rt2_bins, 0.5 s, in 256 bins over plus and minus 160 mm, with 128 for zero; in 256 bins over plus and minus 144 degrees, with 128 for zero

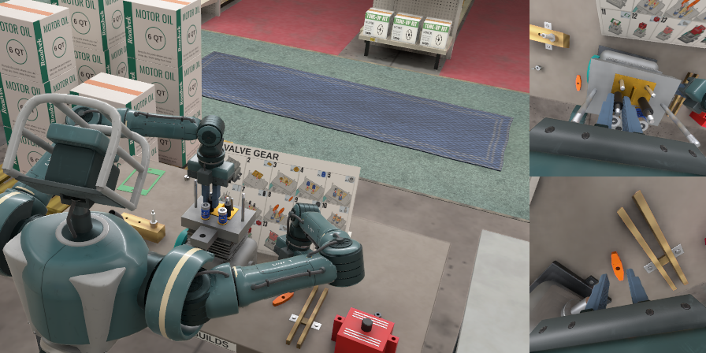R 442 -294 54, -18 10 -98, -45 -89 0, 32. L 442 -67 247, 0 0 -100, 0 -100 0, 15. Base. Camera -722 -667 1165, 79 31 -54, 39 -92 5

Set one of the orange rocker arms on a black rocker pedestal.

0 128 128 128 128 128 128 181 128 128 128 128 128 128 186 128 128 128
